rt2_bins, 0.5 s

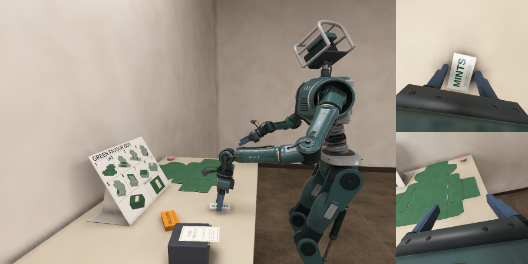R 469 -221 929, 87 1 -49, 1 -100 0, 110. L 512 442 802, 18 4 -98, 19 -98 -1, 64. Base. Camera 346 1390 1266, 25 -96 -16, -97 -25 -4

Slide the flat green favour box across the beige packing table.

0 148 127 126 126 139 128 26 160 89 177 130 111 118 116 128 128 128
